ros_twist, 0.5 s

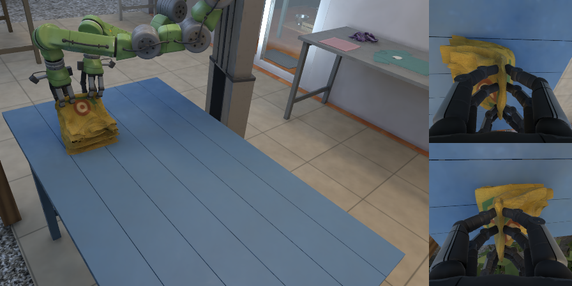R 503 51 141, 12 16 -98, -32 94 11, 3, tips 18 -11 144, 18 8 144, -18 9 144, -18 -10 144. L 602 85 143, -4 -11 -99, 31 -95 9, 6, tips 19 12 145, 18 -9 143, -18 -8 143, -18 12 146. Base. Camera 543 1263 775, -36 -73 -58, -92 37 10

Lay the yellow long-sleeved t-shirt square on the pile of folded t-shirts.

right_twist: {linear: {x: 0.010, y: -0.031, z: -0.053}, angular: {x: -0.03, y: 0.03, z: 0.01}}
right_gripper: {position: 0.000}
right_thumb: {thumb_x: 0.000, thumb_y: 0.000, thumb_z: 0.000}
right_index: {index_x: 0.000, index_y: 0.000, index_z: 0.000}
right_middle: {middle_x: 0.000, middle_y: 0.000, middle_z: 0.000}
right_ring: {ring_x: 0.000, ring_y: 0.000, ring_z: 0.000}
left_twist: {linear: {x: 0.011, y: -0.031, z: -0.052}, angular: {x: 0.04, y: 0.01, z: 0.01}}
left_gripper: {position: 0.000}
left_thumb: {thumb_x: 0.000, thumb_y: 0.000, thumb_z: 0.000}
left_index: {index_x: 0.000, index_y: 0.000, index_z: 0.000}
left_middle: {middle_x: 0.000, middle_y: 0.000, middle_z: 0.000}
left_ring: {ring_x: 0.000, ring_y: 0.000, ring_z: 0.000}
cmd_vel: {linear: {x: 0.000, y: 0.000}, angular: {z: 0.000}}
